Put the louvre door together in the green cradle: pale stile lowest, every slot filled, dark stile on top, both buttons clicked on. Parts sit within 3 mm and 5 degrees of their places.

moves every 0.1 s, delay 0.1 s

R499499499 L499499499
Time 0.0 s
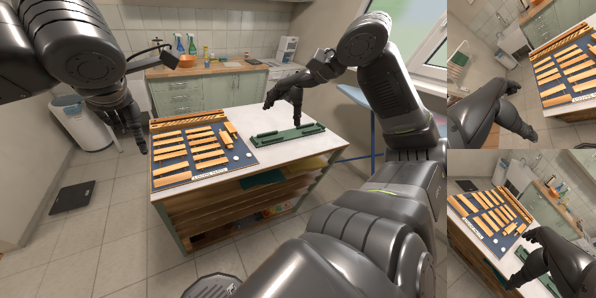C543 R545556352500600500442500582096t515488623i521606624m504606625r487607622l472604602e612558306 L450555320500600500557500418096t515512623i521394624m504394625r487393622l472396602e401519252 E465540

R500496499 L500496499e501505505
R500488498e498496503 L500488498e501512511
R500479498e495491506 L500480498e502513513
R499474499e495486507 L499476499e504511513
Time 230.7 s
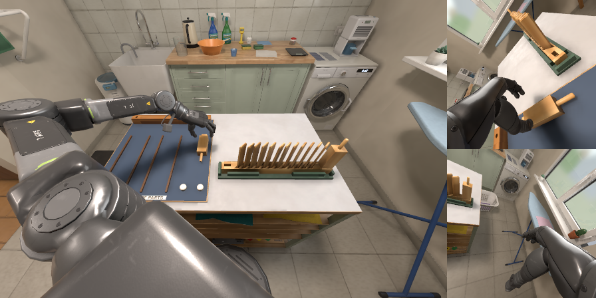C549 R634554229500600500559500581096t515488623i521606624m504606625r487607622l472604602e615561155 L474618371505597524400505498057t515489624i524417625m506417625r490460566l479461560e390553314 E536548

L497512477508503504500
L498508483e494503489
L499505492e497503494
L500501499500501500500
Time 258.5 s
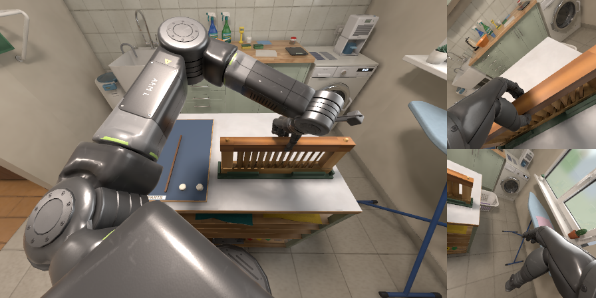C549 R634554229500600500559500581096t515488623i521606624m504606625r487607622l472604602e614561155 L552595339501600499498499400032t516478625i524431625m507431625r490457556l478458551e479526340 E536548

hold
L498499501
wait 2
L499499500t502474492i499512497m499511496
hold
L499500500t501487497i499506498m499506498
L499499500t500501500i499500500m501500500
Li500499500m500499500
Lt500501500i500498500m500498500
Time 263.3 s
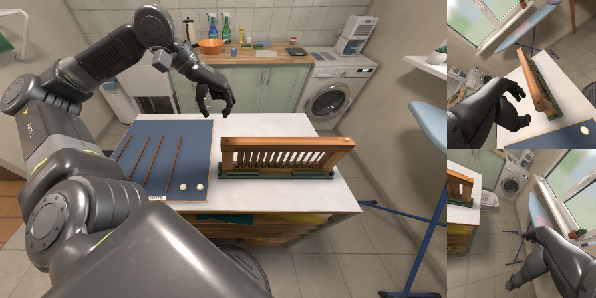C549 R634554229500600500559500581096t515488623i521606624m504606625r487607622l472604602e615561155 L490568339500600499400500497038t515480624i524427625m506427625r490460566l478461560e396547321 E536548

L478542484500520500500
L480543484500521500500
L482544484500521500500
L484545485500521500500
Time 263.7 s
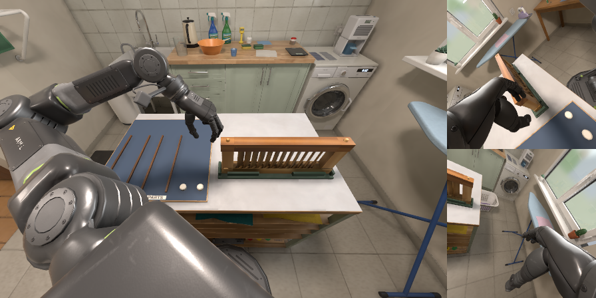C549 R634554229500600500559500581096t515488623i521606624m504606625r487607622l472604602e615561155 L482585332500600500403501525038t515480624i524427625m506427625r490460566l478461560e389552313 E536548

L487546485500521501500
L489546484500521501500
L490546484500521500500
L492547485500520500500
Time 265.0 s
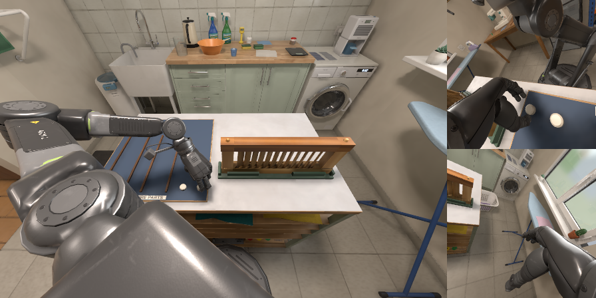C549 R634554229500600500559500581096t515488623i521606624m504606625r487607622l472604602e615561155 L474626318500600500430500572038t515480624i524427625m506427625r490460566l478461560e392553316 E536548

hold
L502500502
hold
hold
L501499501
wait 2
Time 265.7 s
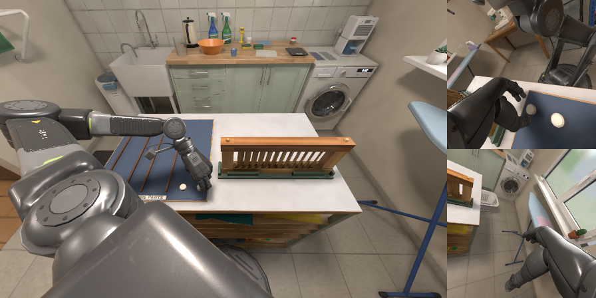C549 R634554229500600500559500581096t515488623i521606624m504606625r487607622l472604602e615561155 L475626318500600499430500572038t515480624i524427625m506427625r490460566l478461560e392553316 E536548

L500508501
L500516501
L499520500
L500517500
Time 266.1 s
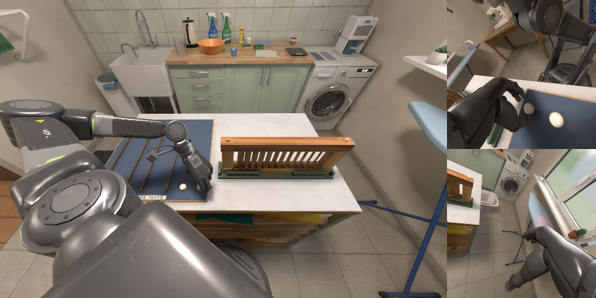C549 R634554229500600500559500581096t515488623i521606624m504606625r487607622l472604602e615561155 L475631318500600499430500572038t515480624i524427625m506427625r490460566l478461560e393554318 E536548

L500510501
L500504501
L500500501501500500500
hold
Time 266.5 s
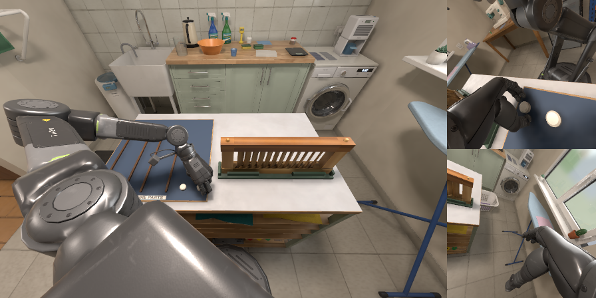C549 R634554229500600500559500581096t515488623i521606624m504606625r487607622l472604602e615561155 L475634318500600500430500572038t515480624i524427625m506427625r490460566l478461560e394554319 E536548

hold
hold
Lt500495500i500505500m500504500
hold
Li500506500m500504500
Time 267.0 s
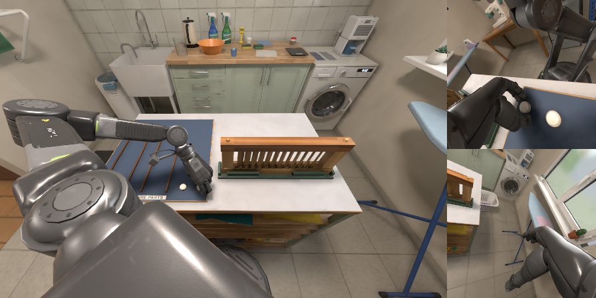C549 R634554229500600500559500581096t515488623i521606624m504606625r487607622l472604602e615561155 L475634318500600500430500572031t515476624i524430626m506430625r490460566l478461560e394554318 E536548

Lt500496500i500506500m500504500
Li500506500m500504500
Lt500496500i500506500m500504500
Lt500496500i499506500m500504500
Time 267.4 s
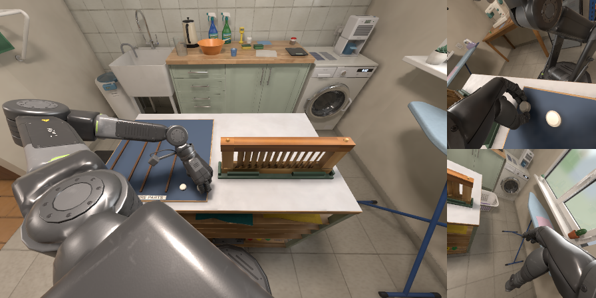C549 R634554229500600500559500581096t515488623i521606624m504606625r487607622l472604602e615561155 L475634318500600500430500572023t515473624i524437626m506435625r490460566l478461560e394554318 E536548

Lt500501500i499501499m500504500
Li499500499m500504500
Lt501494499i499505499m500501500
Lt502485497i499508499m500502499r500500497l500500498
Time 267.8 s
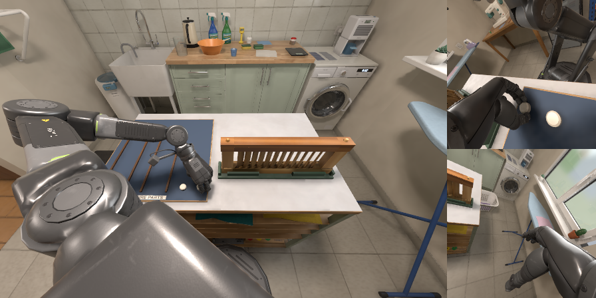C549 R634554229500600500559500581096t515488623i521606624m504606625r487607622l472604602e615561155 L475634318500600500430500572022t515474625i523438625m506438625r490460566l478461560e394554318 E536548

Lt502482496i499509498m500504498l501500497
L501495501t501484496i499509497r500500497
L501486501t501484496i498511497m499507498r500500497l501499497
L502473501500499500500m499507497r500500497
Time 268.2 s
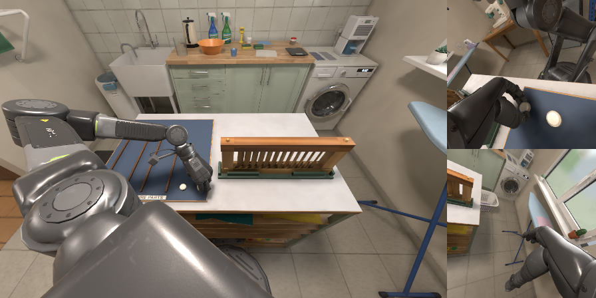C549 R634554229500600500559500581096t515488623i521606624m504606625r487607622l472604602e615561155 L475631318500600500430500572018t514471624i524439626m506437625r490460563l479460556e393554318 E536548

L505461501499497500500t503484495r500500497l500500498
L512453502499496500500t503485496r500500497l500500498
L520450503499495500500t503483495l500500498
L529451505500494500500t502481495i498512496r500499497l500499498
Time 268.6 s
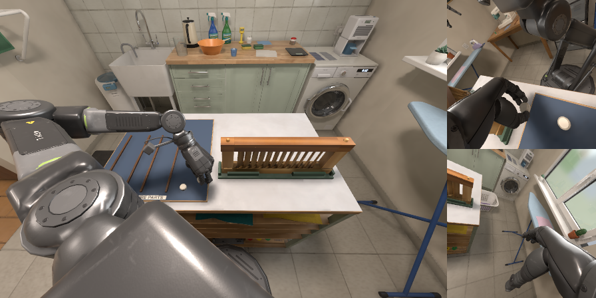C549 R634554229500600500559500581096t515488623i521606624m504606625r487607622l472604602e615561155 L479614319500600500427500568018t515472625i524439626m506438625r490460559l479460553e392553316 E536548

L536455507500494500500t502479493i498513495m500507497l500499498
L542459508500494500500t502482495i498512496
L545464508499494500500t503484495i498510496m500506498r500499499l500499499e534489533
Re500500500 L548467508499494500500t503485496m500505498l500499499e539485533
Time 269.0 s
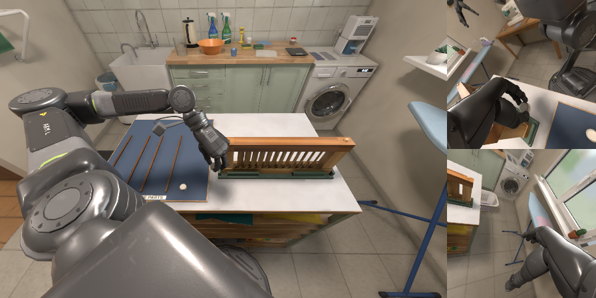C549 R634554229500600500559500581096t515488623i521606624m504606625r487607622l472604602e614561155 L495598321500600500421500562018t514472625i524440626m506438625r490459557l478459551e402550327 E536548

L550470509500494500500r500499499
L552473509500494500500t503483495r499499499
L553475508500494499500t503482495i498511497m500506498
L553478509500494499500i498511496
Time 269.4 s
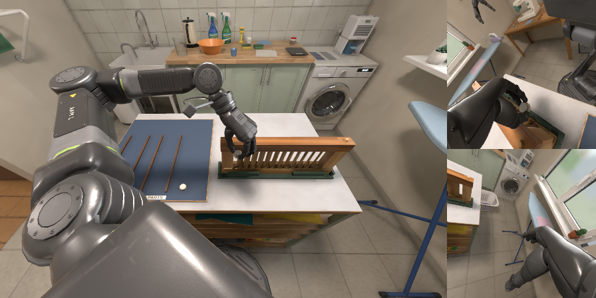C549 R634554229500600500559500581096t515488623i521606624m504606625r487607622l472604602e614561155 L515586324499600499417500555018t514472625i524439626m506438625r490458556l478458551e420543339 E536548

L554480509500494499500t503480494i498513496m500507497r500499500e551483518
L554482509500494500500t503479493i498513495m500508497e550482514
L555483509500494500500e553484511
L555487509500494499500t502482494i498510497m500507497e552487507
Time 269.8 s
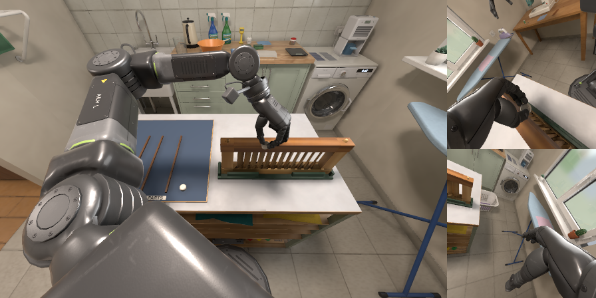C549 R634555229500600500559500581096t515488623i521606624m504606625r487607622l472604602e614561155 L537579327499600499412500548000t516457620i523448623m506444623r490457556l478458551e440537345 E536548

L556487509500494499500t501493498m500503499
L555490510500494499500t499510504i501496502m500496503r500503510l501503509
L556490510500494499500t499506504i501500502m500499504
L556494510501494499500t500504503i501501501
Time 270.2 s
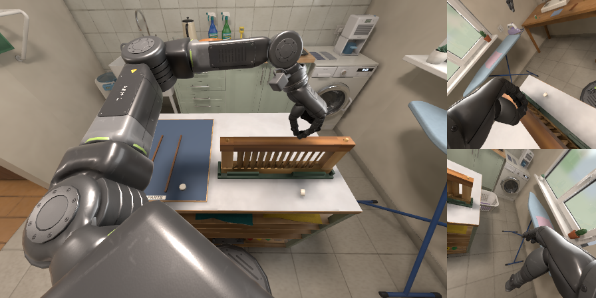C549 R634554229500600500559500581096t515488623i521606624m504606625r487607622l472604602e614561155 L559575331500600498409500541002t515462623i523446625m506443625r490460564l479461558e461533345 E536548

L544497508501496500500t500498501i500504500m500504500e543495493
L522499504t500495501m500505500
L504499502500499499500t500496500
Lt501495498i499503499m500502499
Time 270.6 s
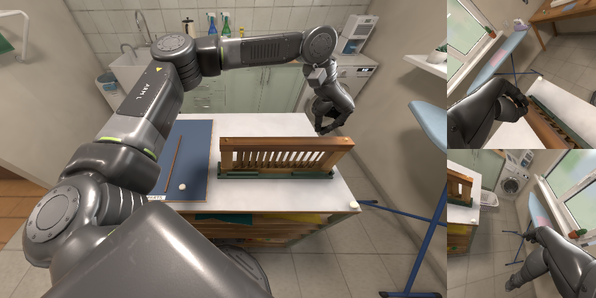C549 R634554229499600500559500581096t515488623i521606624m504606625r487607622l472604602e613561155 L571574333499600499407500537000t515459625i524449625m506448626r490460566l479461560e472532344 E536548

Lt501488495i498506498m500506497r500500498l500500498
Lt502484494i498508497m500507496r500500497l501500497
Lt501494498i499503499m500503499
Lt501497500i500502500m500501500r500500497l501499497
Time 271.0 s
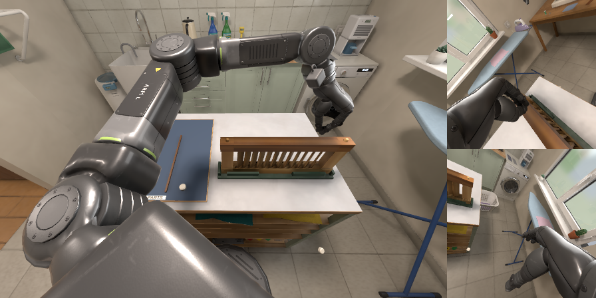C549 R634554229500600500559500581096t515488623i521606624m504606625r487607622l472604602e614561155 L571574333500600499407501537000t515457624i523450625m507450625r490460563l479461557e472532344 E536548

Lr500500497
Lt500497499
Lt500497499r500499499l500500499
Li499502499r500499501l500500501
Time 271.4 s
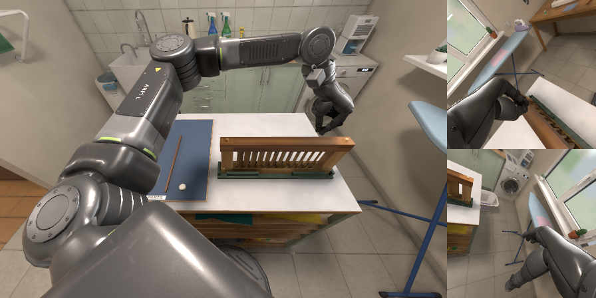C549 R634554229499600500559500581096t515488623i521606624m504606625r487607622l472604602e614561155 L571574333500600499407501537000t515458624i524450626m507449625r490460561l479460555e472532344 E536548

hold
hold
Lt500496499
hold
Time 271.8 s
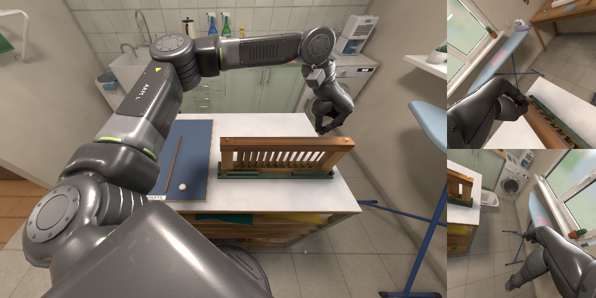C549 R634554229500600500559500581096t515488623i521606624m504606625r487607622l472604602e614561155 L571574333500600499407501537000t515458624i523449626m507449625r490459562l479460556e472532344 E536548

hold
hold
hold
hold
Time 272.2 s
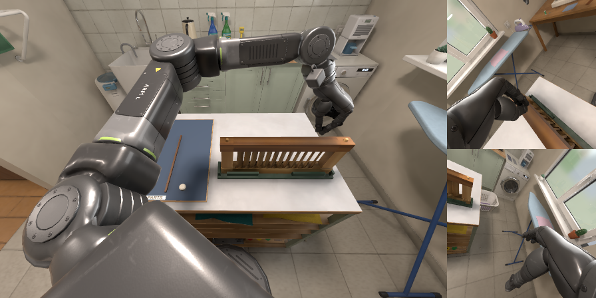C549 R634554229500600500559500581096t515488623i521606624m504606625r487607622l472604602e614561155 L571574333500600499407501537000t515458625i523449626m507449625r490459562l479460556e472532344 E536548

hold
hold
hold
hold
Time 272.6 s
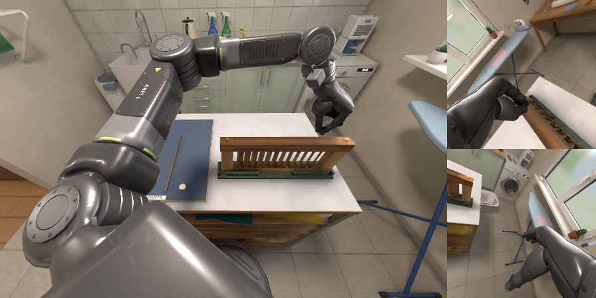C549 R634554229499600500559500581096t515488623i521606624m504606625r487607622l472604602e614561155 L571574333500600499407501537000t515458625i523449626m507449625r490459562l479460556e472532344 E536548

hold
hold
hold
hold
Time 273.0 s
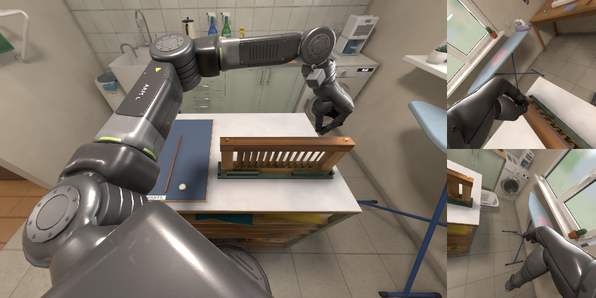C549 R634554229500600500559500581096t515488623i521606624m504606625r487607622l472604602e614561155 L571574333500600499407501537000t515458625i523449626m507449625r490459562l479460556e472532344 E536548

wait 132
L497488500500502500500
L494476500500504500500t500500499i500499500m500498500
L484465498500507500500t500510501i501489501m500489501r500500502l500500502
L471464496500510500500t500519500i502479501m500485500r500501503
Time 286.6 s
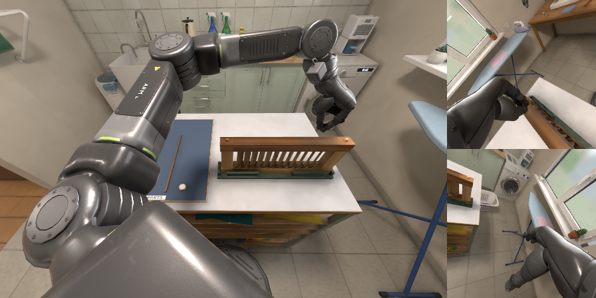C549 R634554229499600500559500581096t515488623i521606624m504606625r487607622l472604602e614561155 L570568333500600499409501540000t515458624i524448626m507448625r490459562l479460556e471530343 E536548

L457473494500511500500t500520500i500482500m500481500r500501503e469492502
L447487493500511500500i499487499r500500502l500500502e460499504
L443500493500511500500e454506504
L442509493500511500500r500500501l500501501e453513503
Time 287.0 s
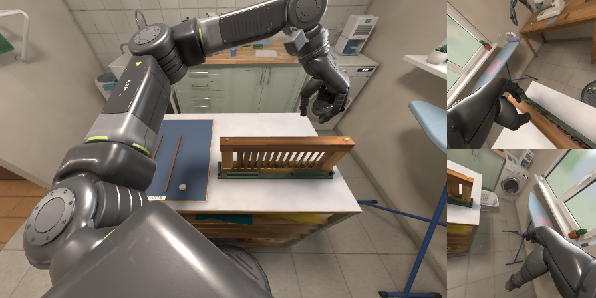C549 R634554229499600500559500581096t515488623i521606624m504606625r487607622l472604602e614561155 L553560330500600499415501553035t515478624i524428626m507428625r490460565l478460559e456529345 E536548

L444517493500511501500e455517501
L446520493500511501500e455517498
L447523493499511500500e454518495
L447526493499511500500
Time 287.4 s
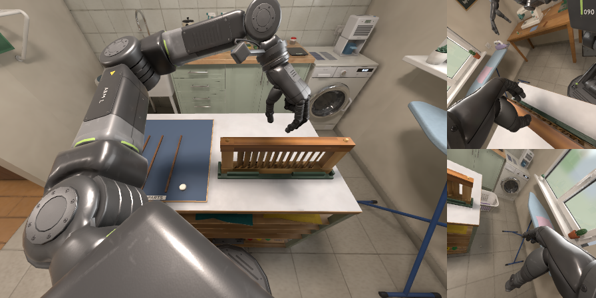C549 R634554229499600500559500581096t515488623i521606624m504606625r487607622l472604602e614561155 L532566328500600500424500565038t515480624i523427625m507427626r490460566l478461559e438536344 E536548

L449528493500511500500
L450529494500511501500
L451530494500511501500
L452530494500511501500
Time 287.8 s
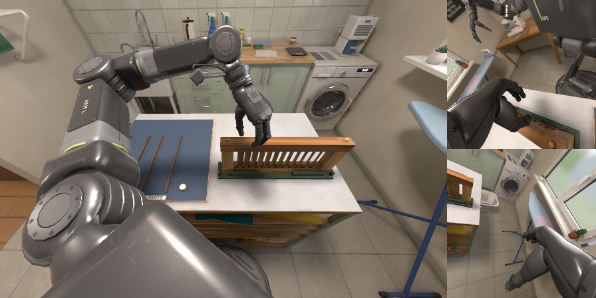C549 R634554229499600500559500581096t515488623i521606624m504606625r487607622l472604602e614561155 L511577325500600500435501576038t515480624i523427625m507427626r490460566l478461559e421544339 E536548

L453531494500511500500
L453533495500511500500
L453534495500511501500
L455535495500511501500
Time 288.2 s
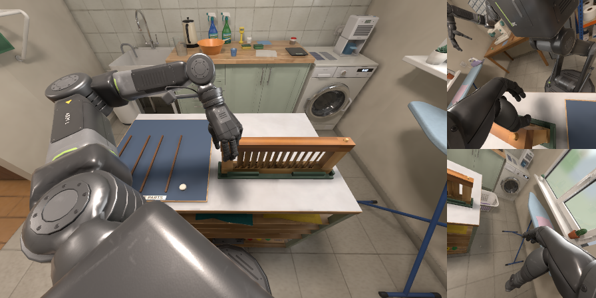C549 R634554229500600500559500581096t515488623i521606624m504606625r487607622l472604602e614561155 L493590323501600500447500585038t515480624i523427625m507427626r490460566l478461559e406550331 E536548

L456535495500511500500
L457536495500511500500
L458538495500511501500
L460540495500511501500
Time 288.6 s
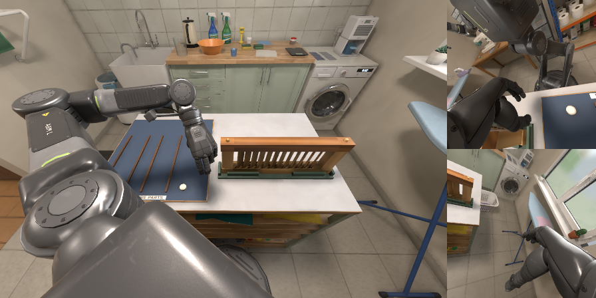C549 R634554229500600500559500581096t515488623i521606624m504606625r487607622l472604602e614561155 L475605320501600500461500592038t515480624i523427625m507427626r490460566l478461559e395552321 E536548

L462541496500511500500
L466541496500510500500
L475535497500506500500
L484526499500503501500
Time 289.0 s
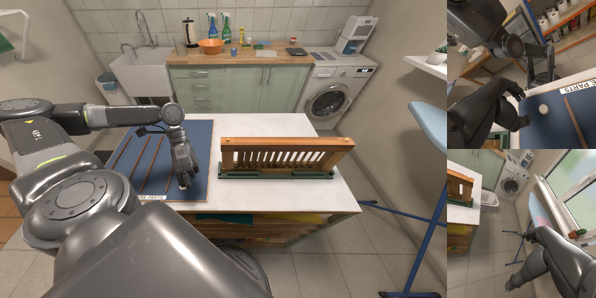C549 R634554229500600500559500581096t515488623i521606624m504606625r487607622l472604602e615561155 L461621318501600500474500597038t515480624i523427625m507427626r490460566l478461559e391552315 E536548

L492514500
hold
L501500501500500500500
hold
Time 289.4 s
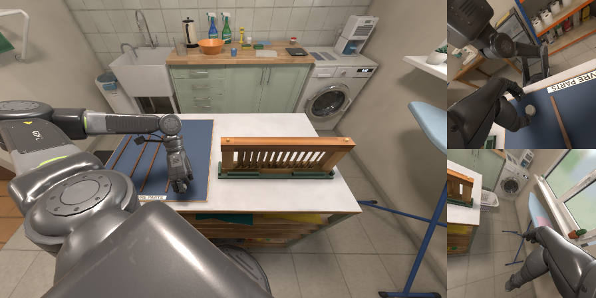C549 R634554229500600500559500581096t515488623i521606624m504606625r487607622l472604602e615561155 L457626318500600500475500597038t515480624i523427625m507427626r490460566l478461559e390552314 E536548

hold
hold
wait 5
L500508501
L500516502
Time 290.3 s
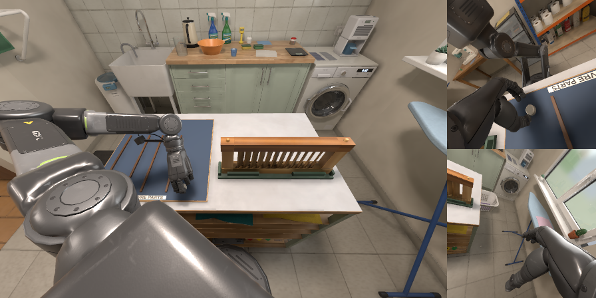C549 R634554229500600500559500581096t515488623i521606624m504606625r487607622l472604602e615561155 L458627318500600500475500597038t515480624i523427625m507427626r490460566l478461559e390552314 E536548

L500520502
L501518502
L501511501
hold
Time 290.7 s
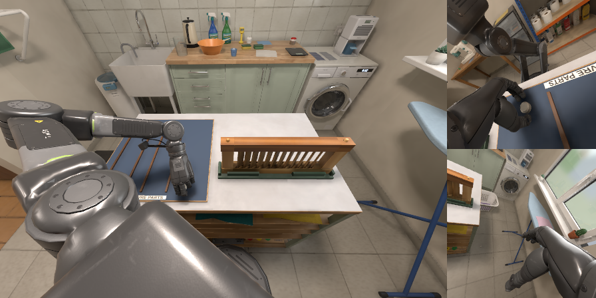C549 R634554229500600500559500581096t515488623i521606624m504606625r487607622l472604602e615561155 L458634318500600500475500597038t515480624i523427625m507427626r490460566l478461559e392554317 E536548

L500500500
hold
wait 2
Lt500498500i500502500m500502500
Lt500494500i500505500m500505500
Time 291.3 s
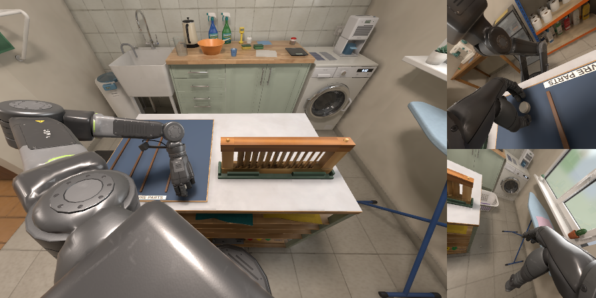C549 R634554229500600500559500581096t515488623i521606624m504606625r487607622l472604602e615561155 L458634318500600500475500597037t515479624i523427625m507427625r490460566l478461559e392553317 E536548

Lm500505500
Lt500495500i500505500m500505500
Lt500496500i500505500m500505500
Lt500496500i500505500m500505500
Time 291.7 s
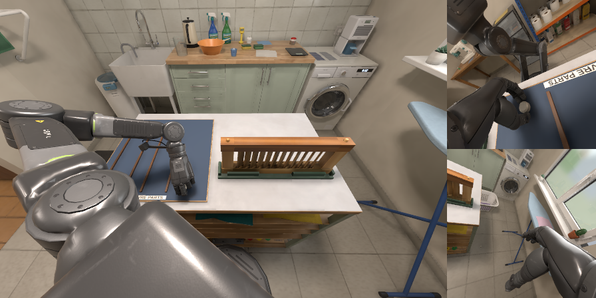C549 R634554229500600500559500581096t515488623i521606624m504606625r487607622l472604602e615561155 L458634318500600500475500597025t515473624i523433626m507434625r490460566l478461559e392553317 E536548

Lt500496500i500505500m500505500
Lt500501500i500505500m500501500
hold
Lt501492498i500503499m500504498r500500499
